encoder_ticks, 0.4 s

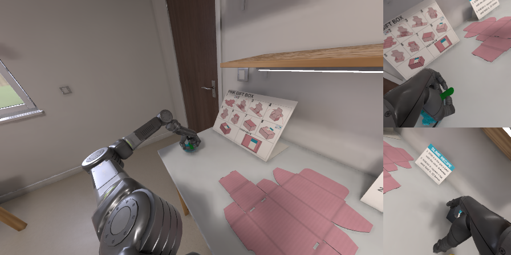R joints 88 93 -56 139 84 -71 36, 377 -303 971, 9 1 -100, 97 23 9, 96, tips 15 -11 123, 24 104 125, 6 104 126, -10 40 66, -22 39 60. L joints 120 116 -101 91 111 -74 -33, 292 597 863, -4 -21 -98, -98 18 0, 8, tips 18 -29 107, 18 -61 108, 6 -43 74, -10 -40 66, -22 -39 60. Torso joints 189. Base. Head 65 26. Camera 109 84 1298, 31 81 -49, 89 -43 -14
3055,3102,1413,3626,3008,1244,2458,96,15,-11,123,24,104,125,6,104,126,-10,40,66,-22,39,60,3413,3370,900,3084,3313,1206,1670,8,18,-29,107,18,-61,108,6,-43,74,-10,-40,66,-22,-39,60,189,0,0,2048,2784,2340

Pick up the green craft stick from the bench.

3055,3102,1413,3626,3008,1244,2458,96,15,-11,124,24,104,125,6,105,126,-10,40,66,-21,39,60,3413,3371,900,3084,3313,1206,1670,3,17,-31,105,18,-57,106,6,-44,74,-10,-40,66,-21,-39,60,189,0,0,2048,2784,2340
